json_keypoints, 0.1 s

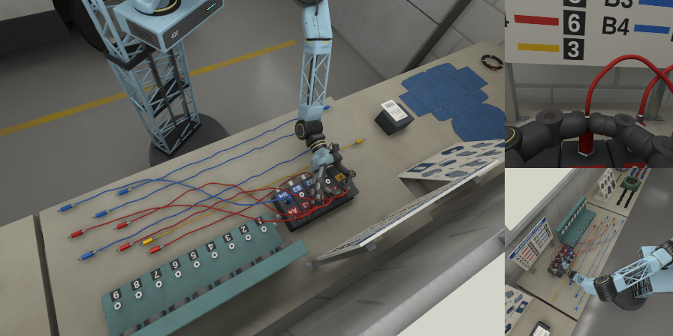R 939 -129 114, 81 -59 -6, -59 -81 1, 0, tips 0 -14 159, 30 108 169, 0 9 161, -30 106 170. Base. Camera 796 -588 907, -19 40 -89, 84 54 6
{"arm": {"points": [842.4, -58.2, 120.7, 945.2, -120.6, 113.9, 933.4, -136.7, 114.2], "thumb": [0.0, -13.8, 158.5], "index": [30.3, 107.9, 169.4], "middle": [0.0, 8.7, 161.4], "ring": [-30.3, 106.3, 170.2]}, "base": [0.0, 0.0, 0.000]}

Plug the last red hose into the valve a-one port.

{"arm": {"points": [842.4, -59.7, 122.1, 945.8, -121.1, 115.6, 933.8, -137.7, 115.9], "thumb": [0.0, -19.8, 158.5], "index": [30.3, 121.9, 159.4], "middle": [0.0, 14.7, 158.4], "ring": [-30.3, 117.3, 163.2]}}
